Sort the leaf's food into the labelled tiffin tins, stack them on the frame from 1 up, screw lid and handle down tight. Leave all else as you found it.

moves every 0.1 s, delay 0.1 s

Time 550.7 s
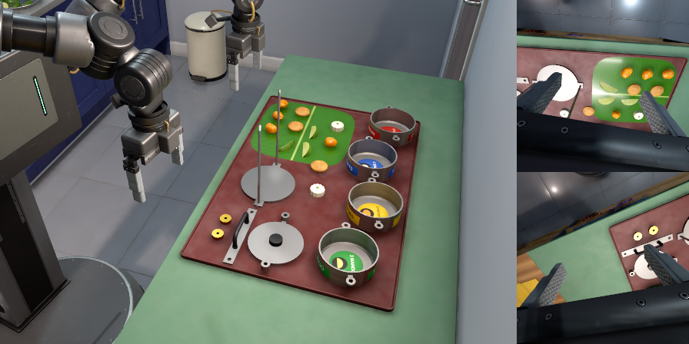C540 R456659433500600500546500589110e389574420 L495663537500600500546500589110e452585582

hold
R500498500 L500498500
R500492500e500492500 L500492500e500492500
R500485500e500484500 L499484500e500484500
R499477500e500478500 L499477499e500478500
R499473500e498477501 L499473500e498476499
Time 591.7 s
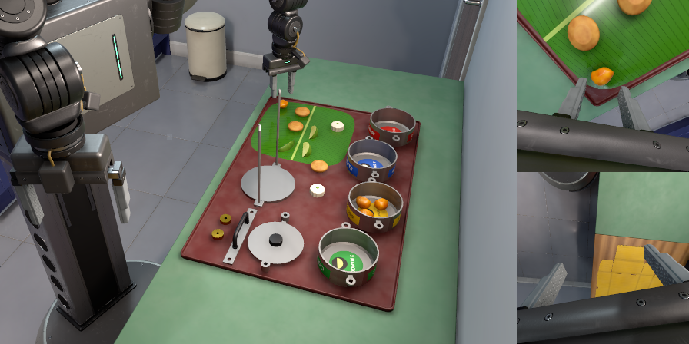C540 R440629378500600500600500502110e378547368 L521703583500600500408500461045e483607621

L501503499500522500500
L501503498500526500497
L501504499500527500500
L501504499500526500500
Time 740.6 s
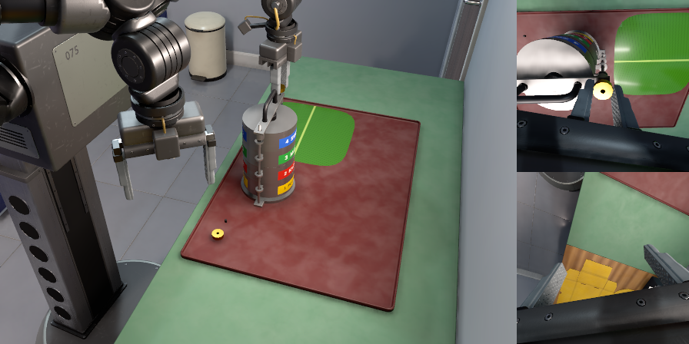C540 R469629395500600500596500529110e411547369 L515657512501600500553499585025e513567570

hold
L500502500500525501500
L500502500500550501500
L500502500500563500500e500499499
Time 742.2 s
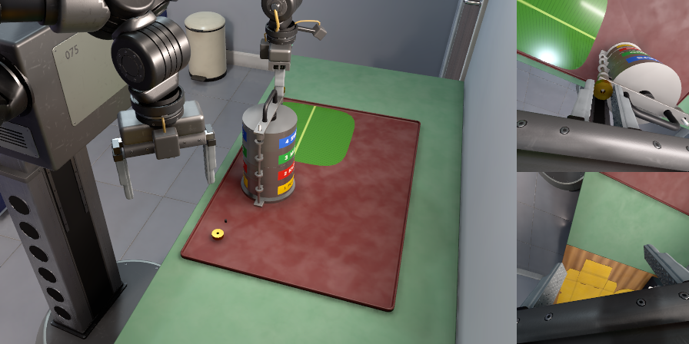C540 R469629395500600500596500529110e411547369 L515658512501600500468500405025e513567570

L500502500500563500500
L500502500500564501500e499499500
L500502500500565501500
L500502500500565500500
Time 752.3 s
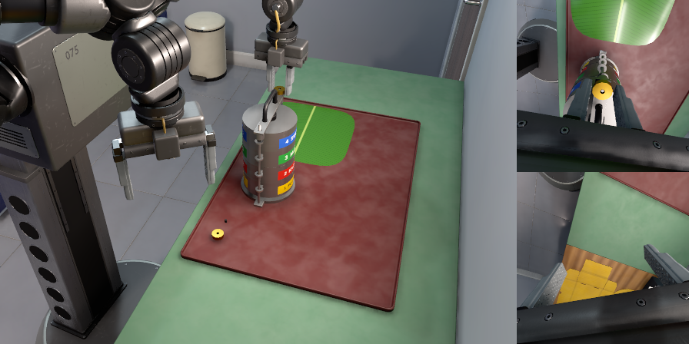C540 R469629395500600500596500529110e411547369 L515658512500600500599500484031e513567570

L500500500500436500500e500501500
L500500500500437500500
L500499500500441500500
L499499500500461500500
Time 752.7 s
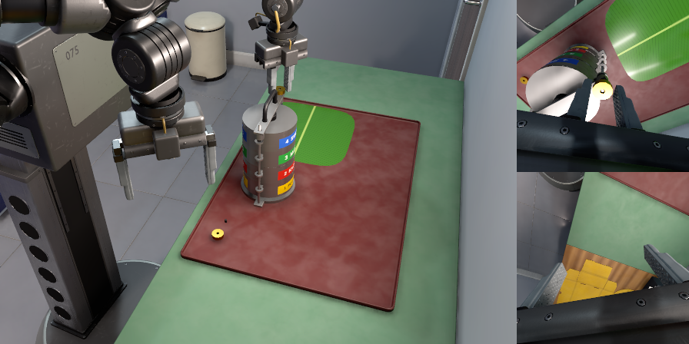C540 R469629395500600500596500529110e411547369 L515658512500600500574500567031e514568570

L499500500500484500469
hold
hold
hold
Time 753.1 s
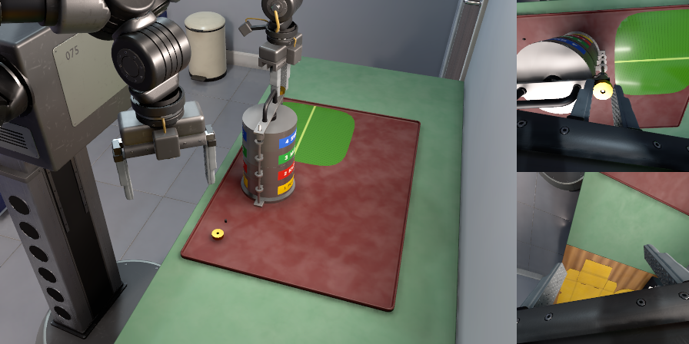C540 R469629395500600500596500529110e411547369 L515658512500600500556500583025e514568570

hold
hold
L500500500500525500500e499497499
L500500500500550500500
L500500500500563500500e499498499
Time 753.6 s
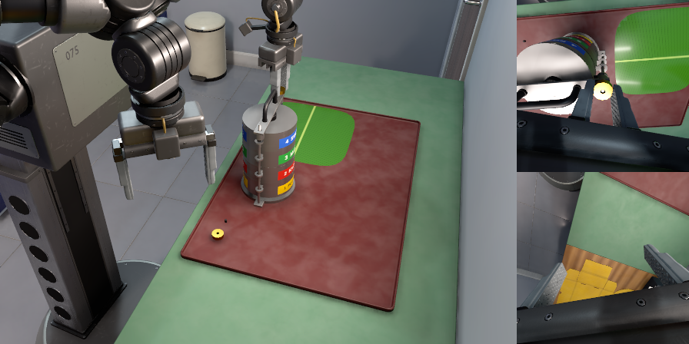C540 R469629395500600500596500529110e411546369 L515658512500600500573500568024e514568570

L500500500500563500500
L500500500500564500500e499498499
L500500500500564500500
L500500500500564500500
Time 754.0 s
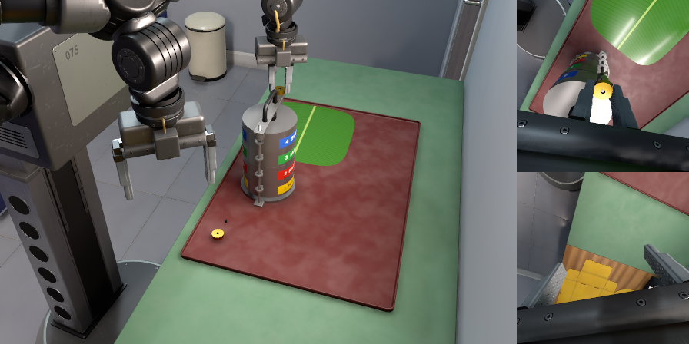C540 R469629395500600500596500529110e412546369 L515658512500600500599500486024e513567570

L500500500500563500500e498498499
L500500500500563500500
L500500500500564500500
L500500500501563500500e500499498
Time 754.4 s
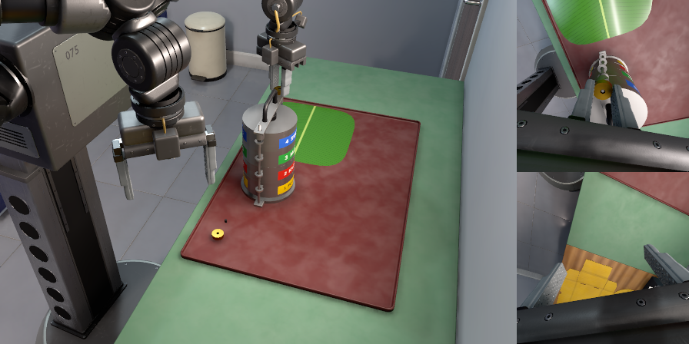C540 R469629395500600500596500529110e411547369 L515658512500600500551500414024e513567570

L500500500500564500500
L500500500500563500500e499497498
L500500500500564500500
L500500500500564500500
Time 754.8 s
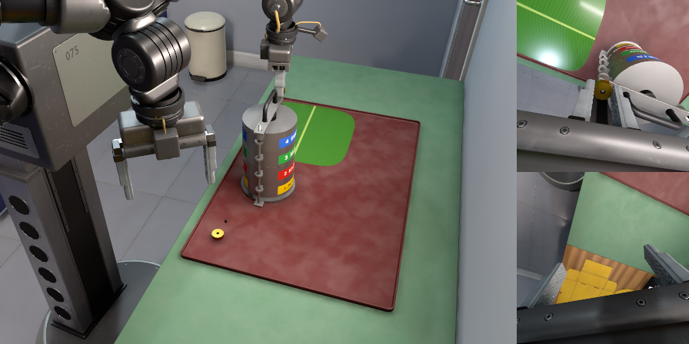C540 R469629395500600500596500529110e412546369 L515658512500600500465500406024e513566570

L500500500500564500500e499499499
L500500500500563500500
L500500500500565500500
L500500500500564500500e499499499
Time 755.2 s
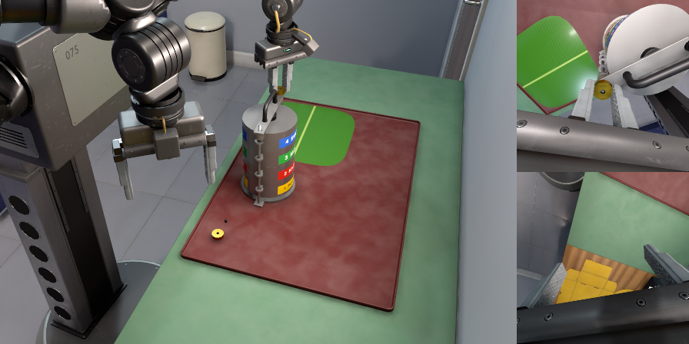C540 R469629395500600500596500529110e411547369 L515658512500600500405500469024e513566570

L500500500500564500500
L500500500500563500500
L500500500500563500500e499498499
L500500500500563500500
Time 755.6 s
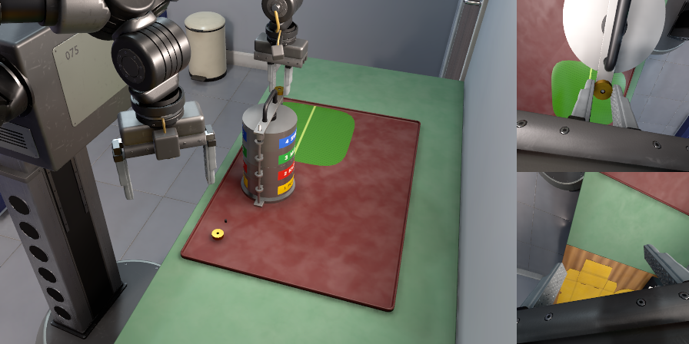C540 R469629395500600500596500529110e411547369 L515658512500600500416500555024e513566570

L500500500500564500500
L500500500500564500500e499499499
L500500500500560500510
L500500500500539500507
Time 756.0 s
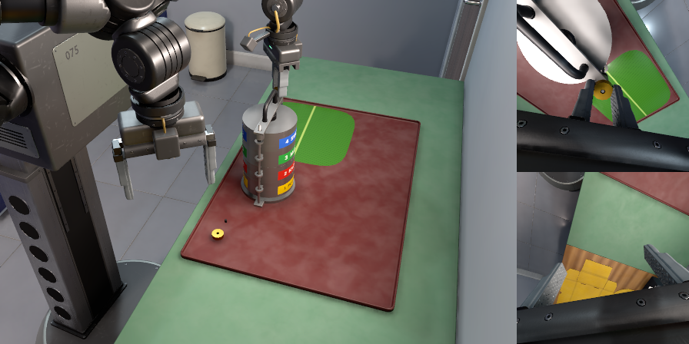C540 R469629395500600500596500529110e411547369 L515658512500600500491500600024e512565569

hold
hold
L500500500500496500500
L500500500500475500500
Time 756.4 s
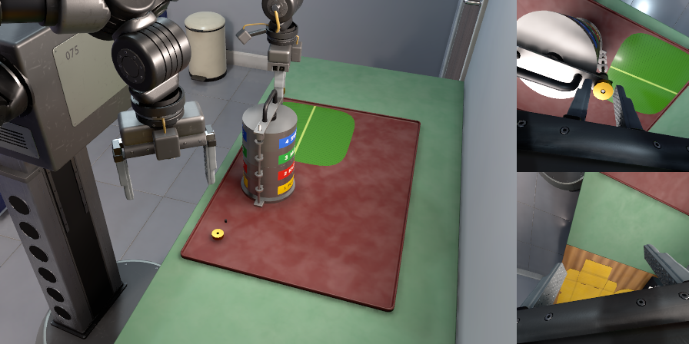C540 R469629395500600500596500529110e411547369 L515658512500600500514500599031e512566570

L500500500500452500500e500499499
L500500500500439500500
L500500500500437500500
L500500500500437500500e500501500
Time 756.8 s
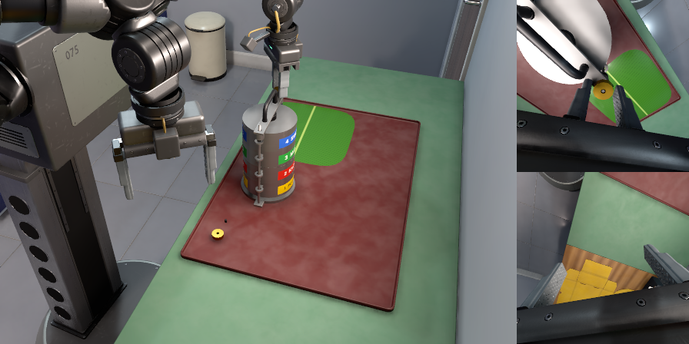C540 R469629395500600500596500529110e412546369 L515658512500600500451500587031e513566569

L500500500500436500500
L500500500500437500500
L499500500500437500500e500500500
L500500500500436500500
